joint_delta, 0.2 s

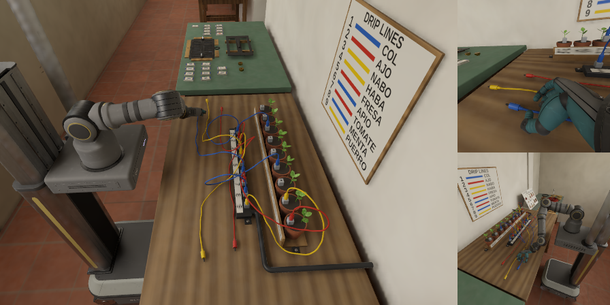R joints 1 79 56 114 18 -55 -3, 372 411 842, 1 74 -67, 99 -8 -7, 12, tips 14 22 90, 14 57 91, 5 36 63. Torso joints 594. Base. Camera 477 -675 1613, 4 71 -70, 100 -5 0

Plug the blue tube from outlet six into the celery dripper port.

R477510500470508507494501t500500500i500500500m500500500 B500500500
